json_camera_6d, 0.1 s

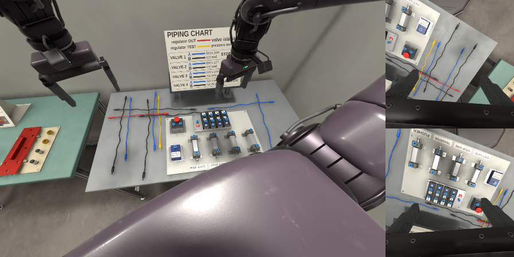R 141 -139 504, 0 54 84, -86 43 -27, 110. L -279 -99 393, 0 54 84, -86 43 -27, 110. Base. Head -31 58. Camera 1569, 0 -53 -85
{"right": {"position": [0.141, -0.139, 0.504], "rotation": [0.508, 0.727, -0.461, -0.861, 0.429, -0.273], "gripper": 0.110}, "left": {"position": [-0.279, -0.099, 0.393], "rotation": [0.505, 0.729, -0.461, -0.863, 0.426, -0.272], "gripper": 0.110}, "base": [0.000, 0.000, 0.000], "head": [-0.534, 1.004]}

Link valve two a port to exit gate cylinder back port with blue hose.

{"right": {"position": [0.141, -0.139, 0.504], "rotation": [0.508, 0.728, -0.460, -0.861, 0.429, -0.272], "gripper": 0.110}, "left": {"position": [-0.277, -0.098, 0.397], "rotation": [0.457, 0.751, -0.477, -0.889, 0.390, -0.239], "gripper": 0.110}, "base": [0.000, 0.000, 0.000], "head": [-0.534, 1.004]}
